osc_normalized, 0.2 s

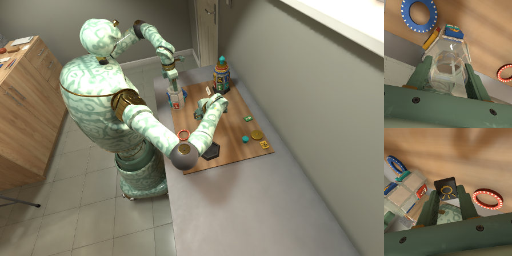R 386 -291 99, -10 63 -77, -33 -75 -57, 31. L 384 -75 168, 0 0 -100, -19 -98 0, 52. Base. Camera 45 -826 787, 30 55 -78, 80 -59 -11

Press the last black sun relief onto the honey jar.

[0.060, 0.158, 0.021, 0.218, -0.333, 0.468, 1.00, 0.000, 0.000, 0.000, 0.000, 0.000, 0.000, 0.24, 0.000, 0.000, 0.000]
